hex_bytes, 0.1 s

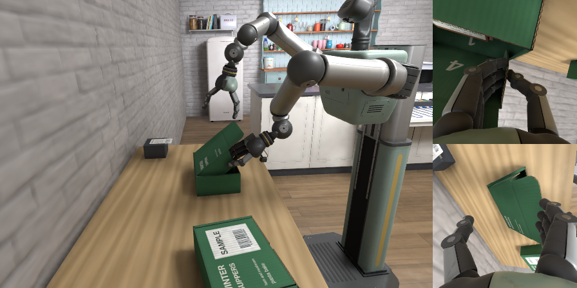R 10 250 1127, -25 97 2, 94 25 -22, 117, tips 0 -68 145, 23 66 147, 0 67 147, -23 67 147. L 39 414 951, -85 50 -13, 25 17 -95, 0, tips 0 9 144, 23 -4 145, 0 -6 146, -23 -7 147. Base. Camera 541, -1 34 94, 100 3 0

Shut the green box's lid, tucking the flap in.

70E8588827F37FF7ED0008007ED80780080E803800800800800800800800800800800800800FFF800800800800800800800800800800800800800800800
